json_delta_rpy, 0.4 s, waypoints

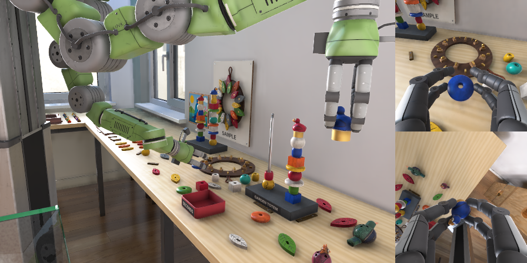R 601 -450 1109, 0 0 -100, -51 -86 0, 17, tips 19 -15 144, 18 18 145, -18 13 144, -18 -17 145. L 451 216 828, 67 55 -50, 64 -77 0, 27, tips 18 23 144, 18 -20 144, -18 -33 146, -18 32 146. Base. Camera 324 -881 1191, 10 97 -22, 99 -11 1

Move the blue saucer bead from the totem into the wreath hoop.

{"right": {"position": {"x": 0.3, "y": -0.2, "z": 0.0}, "rotation": {"roll": 0.1, "pitch": 0.1, "yaw": 0.0}, "grip": 0.02, "thumb": {"thumb_x": 0.0, "thumb_y": 5.9, "thumb_z": -2.5}, "index": {"index_x": -1.0, "index_y": -17.9, "index_z": -7.8}, "middle": {"middle_x": -1.0, "middle_y": -4.9, "middle_z": -1.9}, "ring": {"ring_x": -1.0, "ring_y": 14.1, "ring_z": -6.0}}, "left": {"position": {"x": -1.6, "y": 1.0, "z": -36.5}, "rotation": {"roll": -0.1, "pitch": 0.0, "yaw": 0.5}, "grip": 0.43, "thumb": {"thumb_x": 0.0, "thumb_y": 14.3, "thumb_z": 2.1}, "index": {"index_x": 0.0, "index_y": -17.3, "index_z": 2.1}, "middle": {"middle_x": 0.0, "middle_y": -4.5, "middle_z": 0.0}, "ring": {"ring_x": 0.0, "ring_y": 5.1, "ring_z": 0.0}}, "base": {"forward": 0.1, "left": 0.1, "turn_left": 0.0}}
